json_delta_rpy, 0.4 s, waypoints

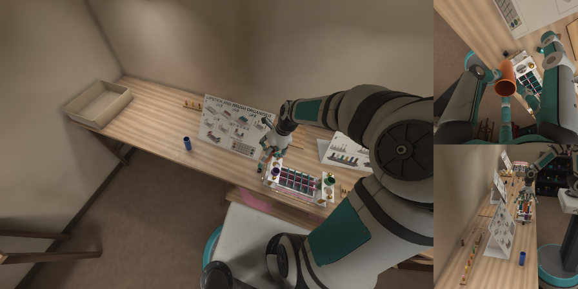R 461 115 1044, -1 1 -100, 0 -100 -1, 34, tips 0 -26 146, 92 -30 144, 14 20 146, -14 20 147, -100 -32 140. Base. Camera 7 213 1676, 52 20 -83, 36 -93 0

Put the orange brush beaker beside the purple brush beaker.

{"arm": {"position": {"x": 25.5, "y": -66.3, "z": -8.9}, "rotation": {"roll": -0.6, "pitch": 0.1, "yaw": -0.2}, "grip": 0.12, "thumb": {"thumb_x": 0.0, "thumb_y": 14.0, "thumb_z": -6.3}, "index": {"index_x": -2.0, "index_y": 1.0, "index_z": 1.0}, "middle": {"middle_x": -7.2, "middle_y": -9.4, "middle_z": -5.7}, "ring": {"ring_x": 7.6, "ring_y": -10.8, "ring_z": -5.7}, "little": {"little_x": 0.0, "little_y": 0.1, "little_z": 0.2}}}
